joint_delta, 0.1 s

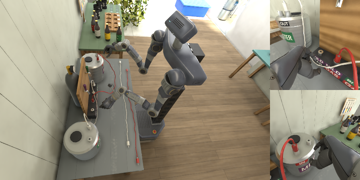R joints 20 14 4 117 0 -79 42, 503 -354 1031, 50 24 -83, 56 -83 10, 20, tips 15 22 124, 15 71 126, 7 44 74, -9 40 66, -22 39 59. L joints 10 12 -45 85 -40 -68 114, 543 96 854, 52 -23 -82, -52 -85 -9, 19, tips 15 -23 125, 15 -71 125, 6 -43 72, -10 -41 64, -22 -40 57. Torso joints 648. Base. Camera 458 699 1913, -17 -57 -80, -98 12 13

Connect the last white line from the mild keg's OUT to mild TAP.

R529477503499512508388501t500500500i500500500m500500500r500500500l500500500 L554444511556494512343499t500500500i500500500m500499502r500500502l500500501 B500500500
